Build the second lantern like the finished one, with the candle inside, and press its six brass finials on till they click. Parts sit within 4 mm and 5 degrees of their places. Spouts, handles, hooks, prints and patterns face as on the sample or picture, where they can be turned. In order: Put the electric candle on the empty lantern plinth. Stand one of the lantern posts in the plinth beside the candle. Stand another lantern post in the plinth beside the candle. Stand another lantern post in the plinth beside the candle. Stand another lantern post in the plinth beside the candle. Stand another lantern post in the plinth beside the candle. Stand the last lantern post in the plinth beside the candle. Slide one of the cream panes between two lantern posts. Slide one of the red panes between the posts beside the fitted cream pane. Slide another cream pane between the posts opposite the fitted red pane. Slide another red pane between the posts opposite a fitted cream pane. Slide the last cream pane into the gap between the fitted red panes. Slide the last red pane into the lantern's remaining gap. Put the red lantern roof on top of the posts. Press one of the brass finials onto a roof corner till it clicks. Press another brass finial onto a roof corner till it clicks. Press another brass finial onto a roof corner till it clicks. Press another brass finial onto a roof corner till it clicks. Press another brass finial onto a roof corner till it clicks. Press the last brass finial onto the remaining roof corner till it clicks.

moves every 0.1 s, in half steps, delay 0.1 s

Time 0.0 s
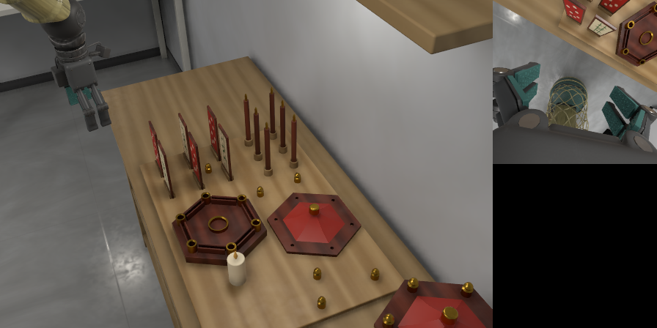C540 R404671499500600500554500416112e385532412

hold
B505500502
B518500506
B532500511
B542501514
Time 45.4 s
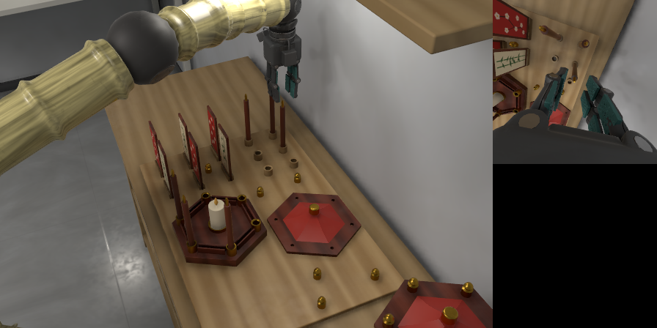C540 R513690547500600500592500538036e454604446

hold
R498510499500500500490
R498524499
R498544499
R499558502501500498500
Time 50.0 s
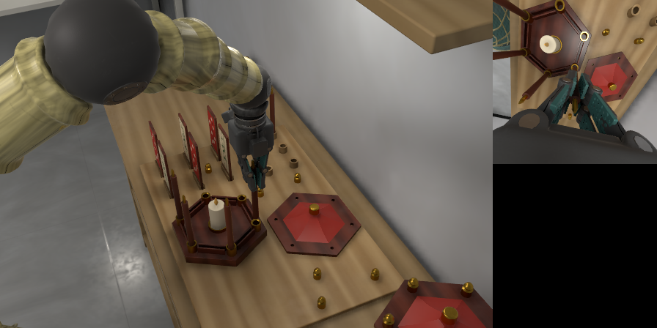C540 R495695468500600500593500538008e461567377

R500516500
R502518501
R500518500
R497520501
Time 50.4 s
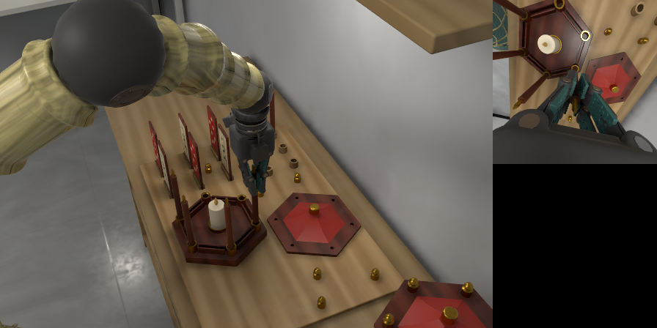C540 R495699468500600499592501538008e462569378

R497524501
R498528499
R498528499
R500526500
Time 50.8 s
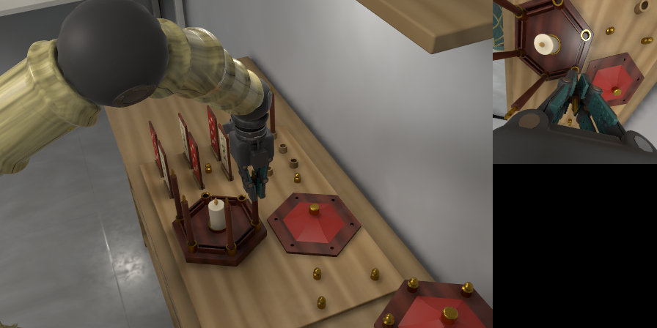C540 R495703468500600499593500538008e463570380

R500518500
R498514499
R498510499
hold
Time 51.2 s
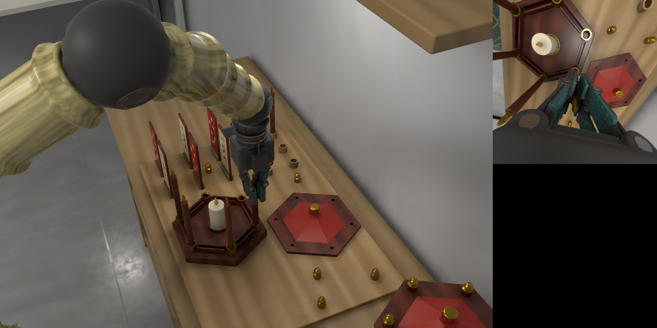C540 R495704468500600500593500538008e463571380

hold
R500510500500500500524
hold
hold
hold
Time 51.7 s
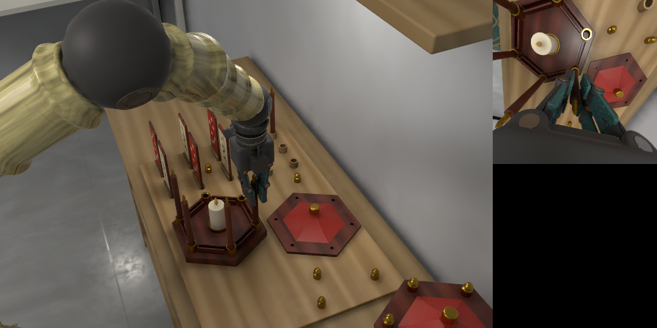C540 R495706468500600500593500538032e464572381

hold
hold
R499494502
R499484502
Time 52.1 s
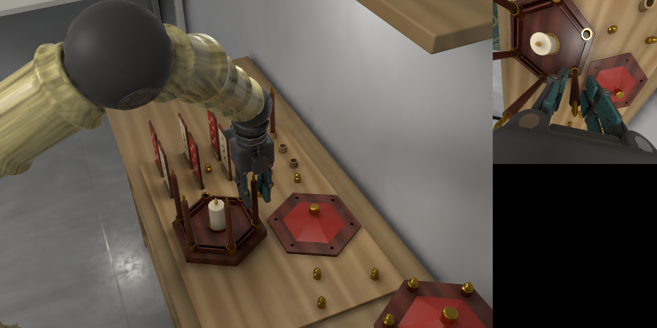C540 R495706468500600500593500538032e464571381

R497464501e493488484
R498442499e488480474
R501420503e482470472
R501406505
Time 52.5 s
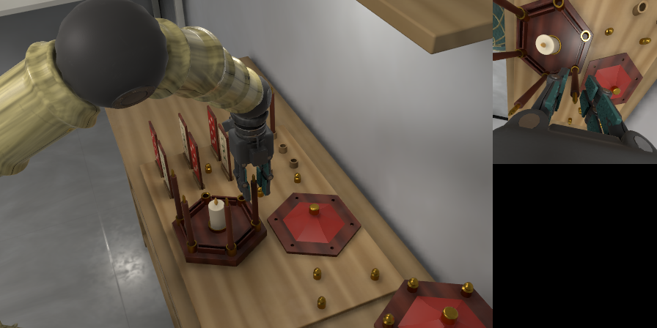C540 R495696468500600500593500538032e461567376

R499404521499500502504
R497414540
R495432562
R496454584e493494559
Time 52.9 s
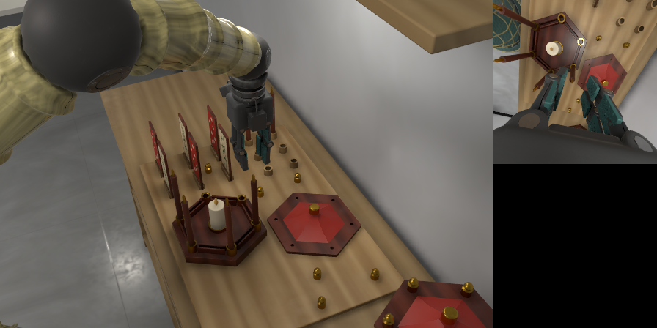C540 R494677474500600500593500538036e456560378

R496476596e498508576
R496492603e499516586
R495504605501500498500e501522592
R494510606e498526592
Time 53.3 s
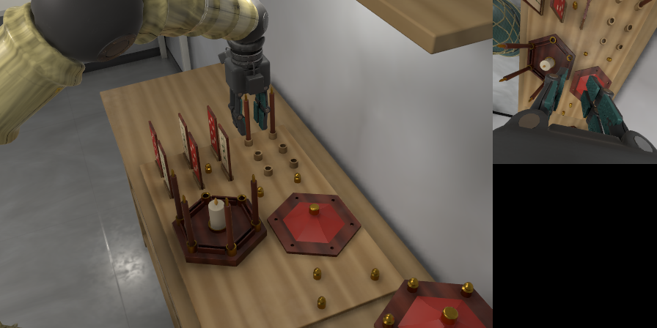C540 R493672495499600499593501538036e456563396

R493514604e498530592
R494516602e496536591
R495516605e492538591
R495516605e489544592
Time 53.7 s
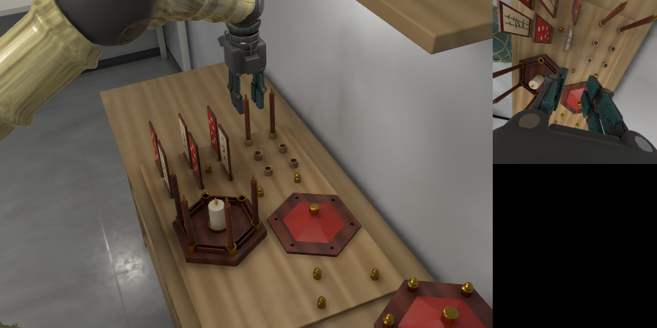C540 R492675518500600499592501538036e454571417

R493516604e485546591
R494520602e483552590
R497524598e482558587
R497530594e480562584
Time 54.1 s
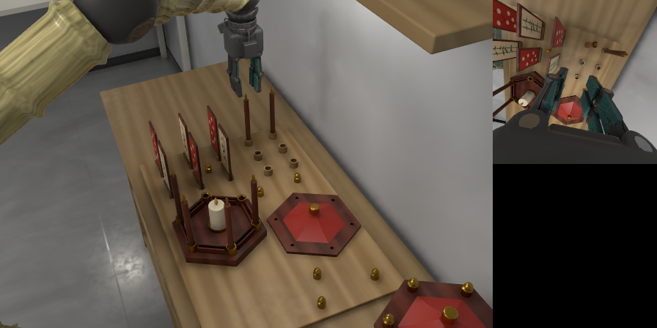C540 R490679541499600499592501538036e451582437

R497536575e484558570
R498542550e490548548
R501540526e495534527
R500530507e500518512
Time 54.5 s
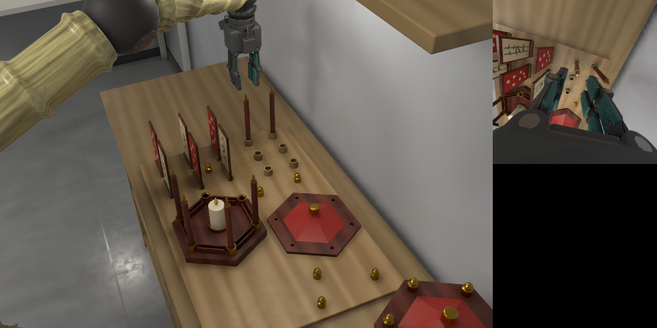C540 R489687555499600499592501538036e448594449

R500516500e502506501
Re502502501
R500502500
hold
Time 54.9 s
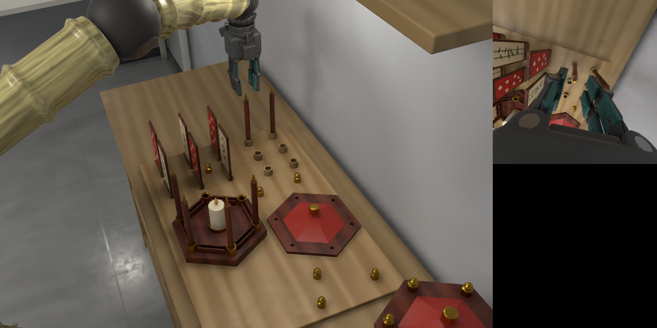C540 R489690556500600500592500538036e448594449

hold
hold
hold
hold
R498510499500500500490
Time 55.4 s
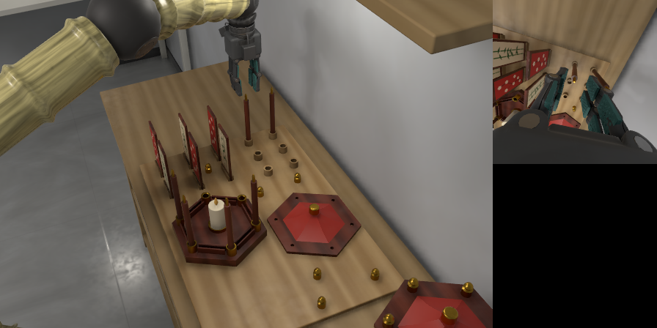C540 R489690556500600500592500538036e448594449

R499524497
R499546497498500499500
R500560500
R499564502
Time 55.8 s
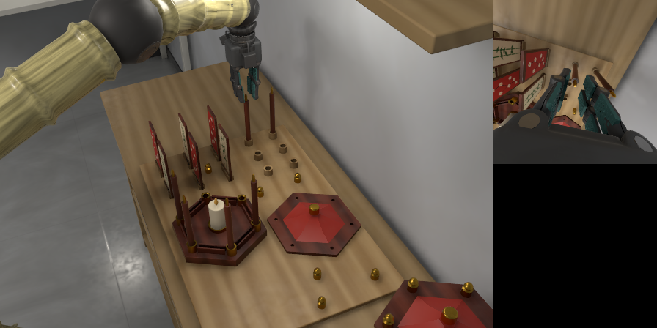C540 R489699555500600499592500538026e449599451

R500558500
R498544499
R498528499e508520498
R498514499e507512497
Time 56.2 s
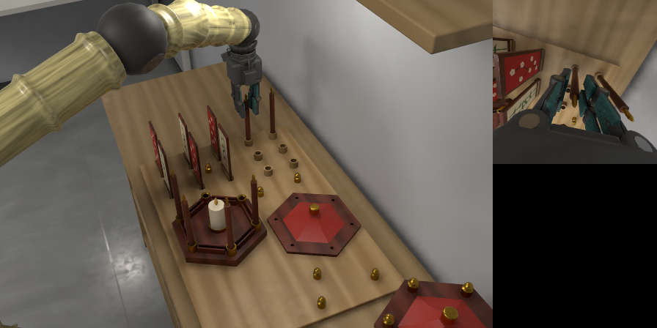C540 R489709556500600499592500538026e450605452

R500506500
hold
hold
R500498500500500500474
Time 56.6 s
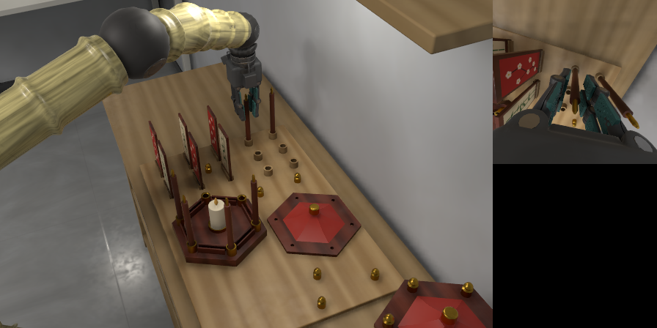C540 R489710556500600499592500538026e450605452

hold
hold
hold
R500498500
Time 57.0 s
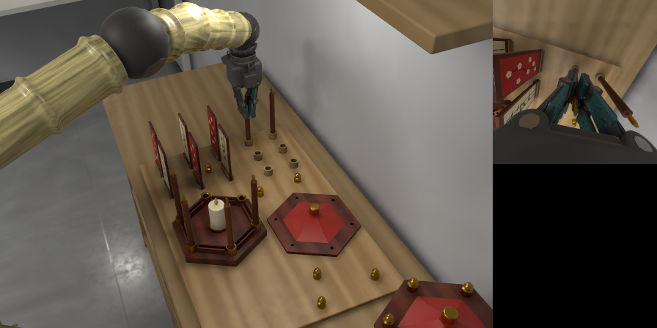C540 R489710556500600499592500538008e450605452

R500490500
R500476500
R499454497
R501436491
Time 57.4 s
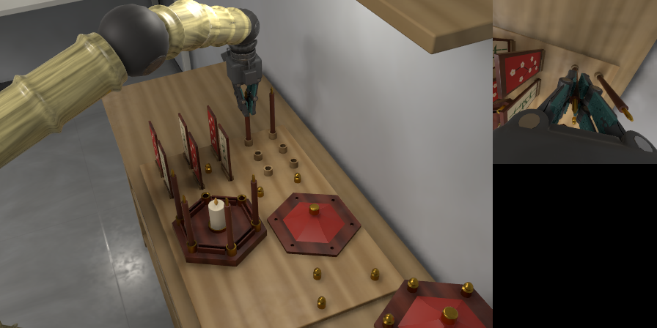C540 R489705555500600499592500538008e449602451

R508432472
R514438450
R518452424
R514466408e528442414
